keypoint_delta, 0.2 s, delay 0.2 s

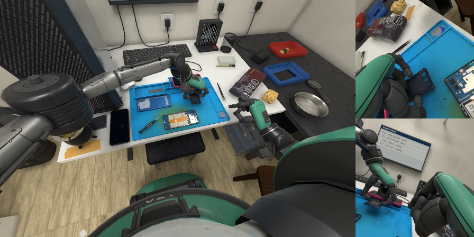R 233 374 283, -51 57 64, -8 -77 63, 0, tips 21 44 81, 18 47 124, 6 44 74, -10 40 66, -22 39 59. L 101 447 382, -1 100 0, -98 -1 -19, 26, tips 16 -19 107, 16 -75 108, 6 -44 64, -10 -41 57, -21 -40 52. Camera 475, 4 86 51, 100 -4 0

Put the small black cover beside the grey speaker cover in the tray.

Rt500501500i500500500m500500500r500500500l500500501 L494498501513501502484501499t500494498i501508498m500499499r499499499l500500500
